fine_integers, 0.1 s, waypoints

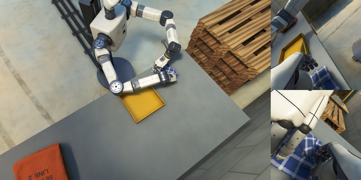R 617 -159 828, -1 -1 -100, 51 86 -1, 50, tips 15 14 124, 21 79 125, 4 79 126, -12 80 122, -28 82 110. L 501 -94 861, 0 1 -100, 51 86 1, 57, tips 15 -11 124, 21 -83 126, 4 -82 125, -13 -83 121, -28 -85 109. Base. Camera 613 -823 2006, -15 37 -91, 91 42 2
61724,-15926,82803,-8329,-30266,160,5010,1506,1413,12442,2082,7942,12543,373,7904,12554,-1240,7993,12168,-2774,8176,10962,50115,-9366,86102,8311,30282,142,5666,1501,-1086,12405,2144,-8267,12579,387,-8237,12490,-1260,-8300,12143,-2774,-8494,10894,0,0,0

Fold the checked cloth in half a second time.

61366,-16490,82903,-8379,-30260,118,5073,1537,1362,12468,2078,7948,12541,381,7968,12470,-1232,7949,12154,-2780,8192,10960,50114,-9426,86056,8374,30297,86,5656,1509,-1095,12408,2140,-8273,12576,391,-8243,12486,-1256,-8305,12139,-2694,-8440,10924,0,-2,4
